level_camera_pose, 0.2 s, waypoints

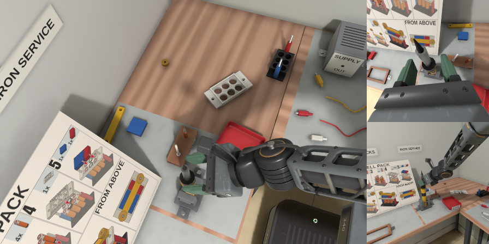R -29 628 162, -84 54 6, 7 1 100, 55. Camera 828, -7 91 41, 100 8 0
R493657290416554506507501600055

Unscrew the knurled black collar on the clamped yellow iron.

R490660290415551509511500599047
